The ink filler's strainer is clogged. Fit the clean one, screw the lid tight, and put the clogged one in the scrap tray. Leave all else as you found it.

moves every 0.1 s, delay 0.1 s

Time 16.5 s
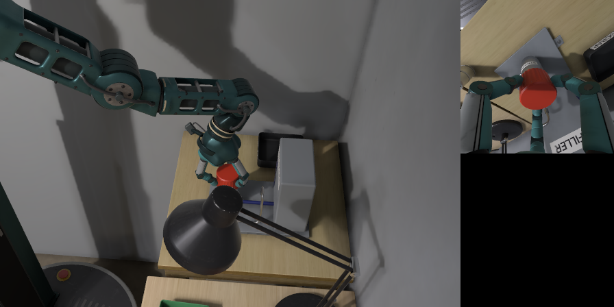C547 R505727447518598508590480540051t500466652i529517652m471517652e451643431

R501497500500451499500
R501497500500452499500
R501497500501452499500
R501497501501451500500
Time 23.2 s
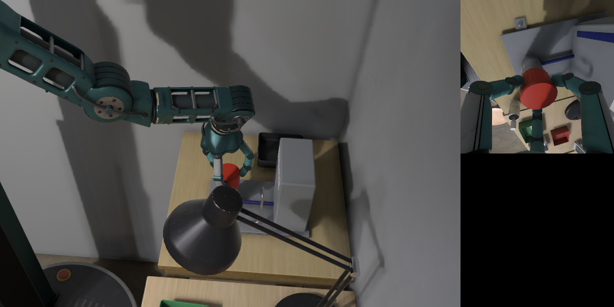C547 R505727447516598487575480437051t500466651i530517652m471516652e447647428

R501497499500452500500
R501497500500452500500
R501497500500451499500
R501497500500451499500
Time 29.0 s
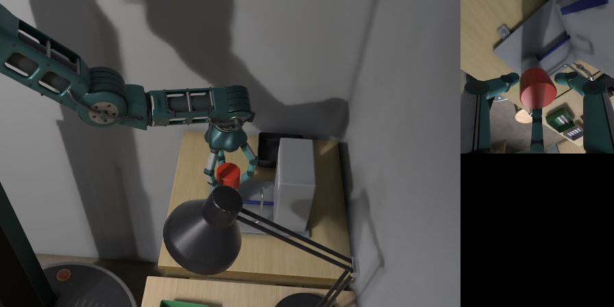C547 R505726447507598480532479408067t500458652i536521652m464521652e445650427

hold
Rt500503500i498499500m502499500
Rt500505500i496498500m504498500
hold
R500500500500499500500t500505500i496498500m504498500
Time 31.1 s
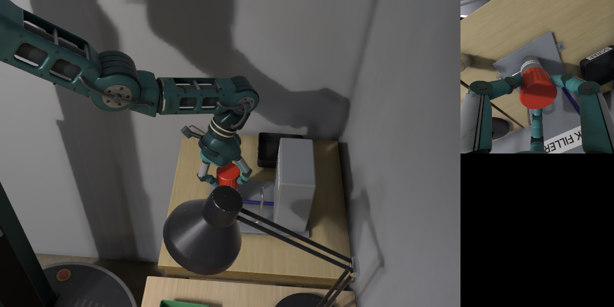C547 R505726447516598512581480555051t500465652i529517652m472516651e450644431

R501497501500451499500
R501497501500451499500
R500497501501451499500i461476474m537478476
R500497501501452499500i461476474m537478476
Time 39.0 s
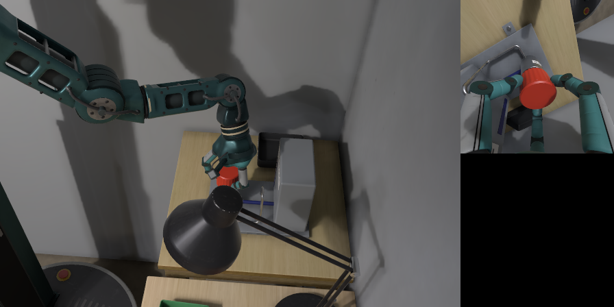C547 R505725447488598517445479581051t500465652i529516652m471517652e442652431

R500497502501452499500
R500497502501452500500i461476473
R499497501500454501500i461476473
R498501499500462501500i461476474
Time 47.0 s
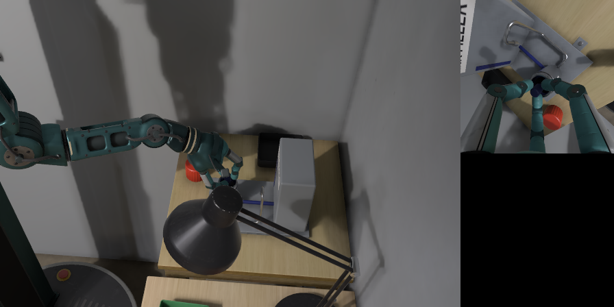C547 R504728446542590512409542501015t500484653i514508653m486508653e403670418

Rt500504497i495497497m506496496
Rt500509495i490494493m512493493
Rt500511495i489494493m514492492
hold
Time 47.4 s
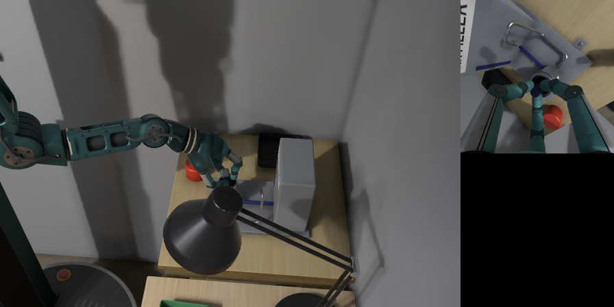C547 R504728446542590512409542501013t500485652i512507652m487507653e403670418

Rt500509496
hold
Ri489494494
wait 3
R500494500
R500486500
R500477500
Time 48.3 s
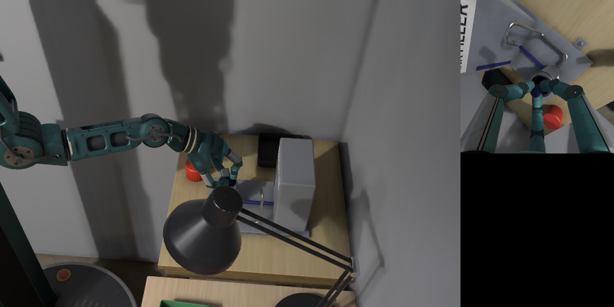C547 R504726446542590512409542501012t500486652i512507652m487507653e402670418

R500470500
R501466500499500503500
R501465501498500506500
R505471514498499507500
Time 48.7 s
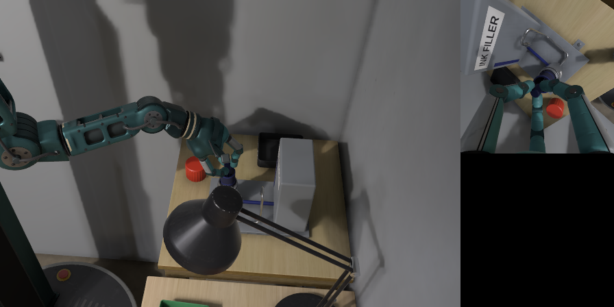C547 R504712446539591511408540500012t500486652i512507652m487507653e404670418

R509481530498498506500
R512497541499498504500
R513514547
R512527546i488494493
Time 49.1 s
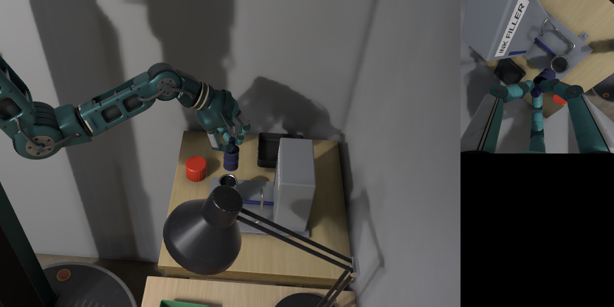C547 R507707457532594510406533497012t500486652i512507652m487507653e413667424

R511534542t500510495i486493492m515491491
R509537536500499500500t500512494i485492491m517490490
R508537530i484492490m518490489
R505530519501499500500
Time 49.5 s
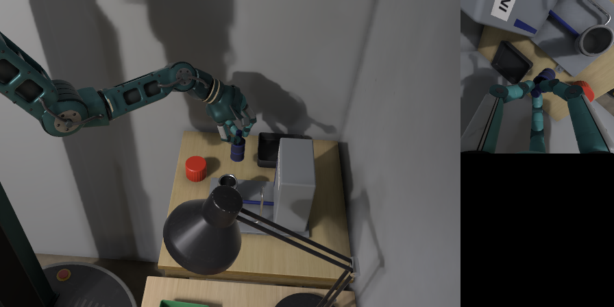C547 R513722478532594509405532497012t500486652i512507652m487507653e425660437

R501521508
R499512501t500510495i486493492m516491491
Rt500508497i489495494m513492493
Ri489495494m513492493
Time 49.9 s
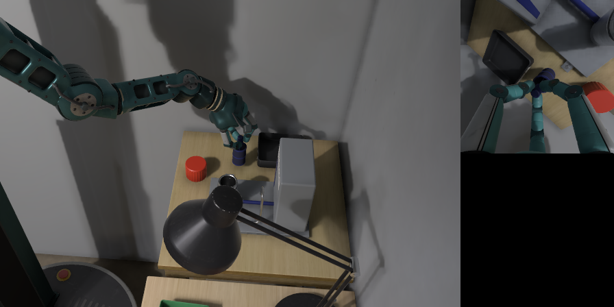C547 R513730481532594510405532496012t500486652i512507652m487507653e428658440

Ri489495494m513492493
Rt500508496i489495494
R502506499501500499500
R502512498503500498500
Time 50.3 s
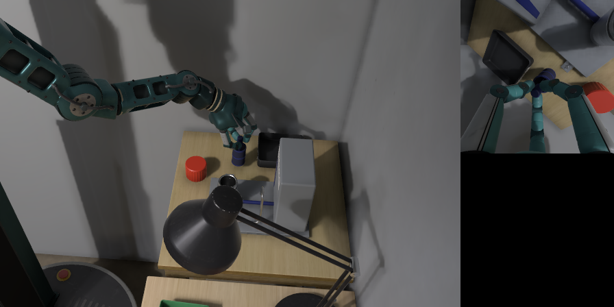C547 R513731481532594511405532496012t500486652i512507652m487507653e428658440

R501512499
R500509499501499500500i488495494
R500505500
hold
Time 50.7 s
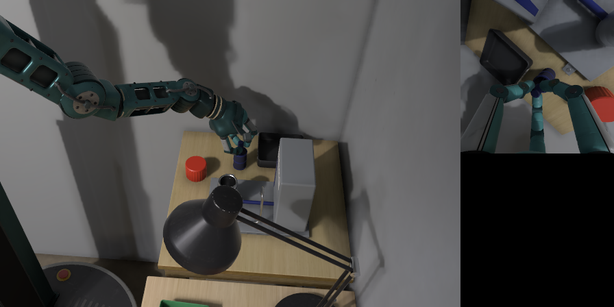C547 R514735481533593513406534496012t500486652i512507652m487507653e430656440

Ri488495494
Ri488495494
Rt500507497i490496495m511493494
Rt500503499i496498498m505497498
R500500500500501500500t500499500i501500500m499500500
Rt500499500
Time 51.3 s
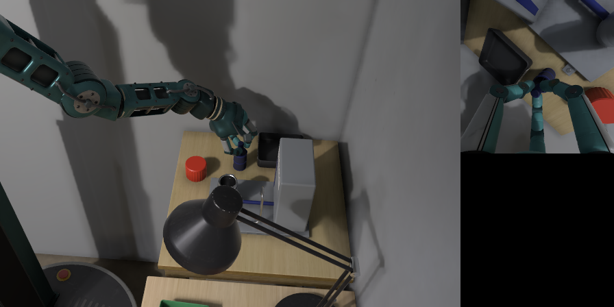C547 R514735481533593513406534496013t500486652i513507652m487508653e430656440

R500501500500501500500t500498500i501501500m499501500
Rt500498500i502501500m498501500
R500500500t500496500i504502500m496502500
R500494500t500493500i507504500m493504500
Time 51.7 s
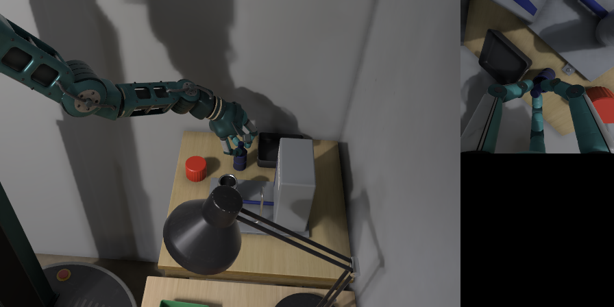C547 R514736481533593513406534498017t500483653i514508652m485509653e430656440

R500488499501501500500
R495482493505508498500t500496500
R487478485510516495500m499501499
R477480473516523493500
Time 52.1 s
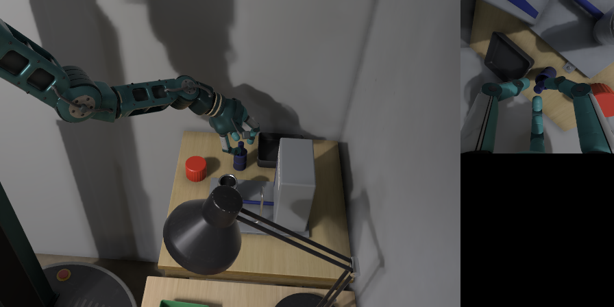C547 R512730479536592515407535507032t500476653i520512652m479512653e421662435

R471486463520529493500
R469491457521532496500
R470494455521533499500
R473496454519534502500
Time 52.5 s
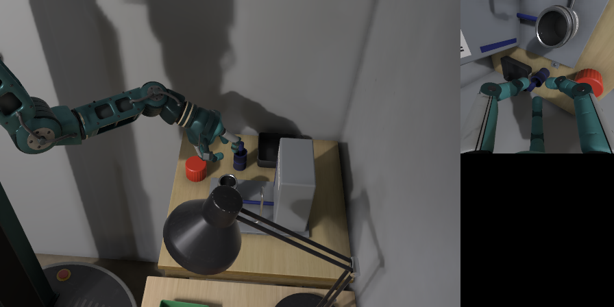C547 R500724463551583522423532555032t500476653i521512652m479512652e402670422

R475497453517535505500
R477498452515534507500
R478498452513534508500
R479498451511533507500
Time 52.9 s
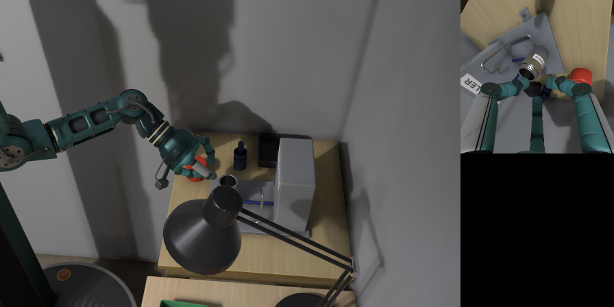C547 R491722445554582517455512588032t500476653i521512652m479512652e395671416

R480500450509531505500
R482502453509529503500
R484504458508526501500
R488507470506520500500
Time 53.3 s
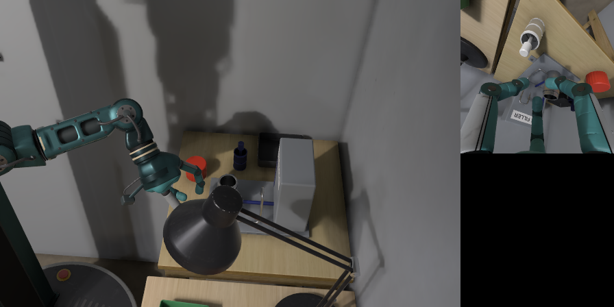C547 R482722423553585506499494600032t500476653i521512652m479512652e390671413

R494508484505513499500
R498507493503507499500
hold
hold
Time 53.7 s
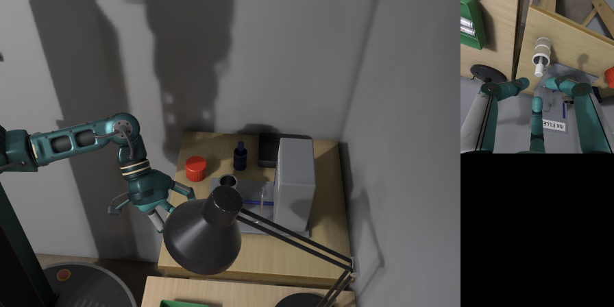C547 R479725414555584501521486597032t500476653i521512652m479512652e388671413

hold
R500504500t500501500i499499500m501500500
R500510500t500503499i497498499m502499499
R501516500500501501500t500506497i493496497m507496497
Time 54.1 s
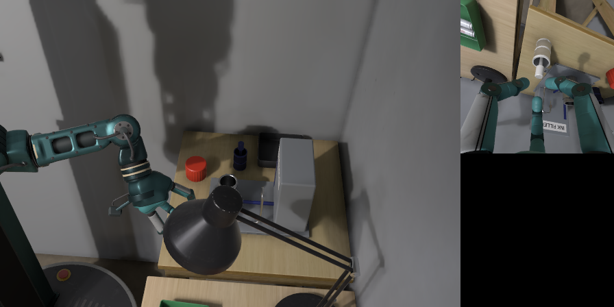C547 R479728414554584500521486597030t500477652i520511652m479512652e388671413

R501520501t500500501i500500501m501500500
R500518501500500500500t500498501i502501501
R500512500
R500506500m499501501
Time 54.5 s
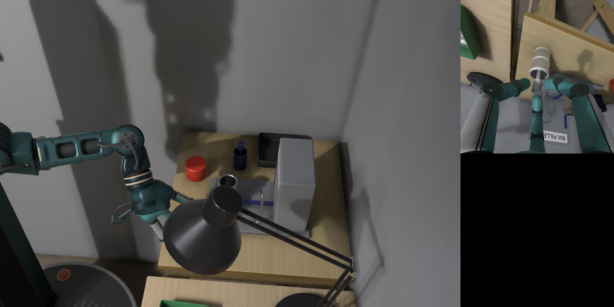C547 R479735414554584500522486597028t500477653i519511652m481511652e389671413

hold
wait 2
Rt500505500i496498500m504498500
hold
Rt500505500i496498500m504498500
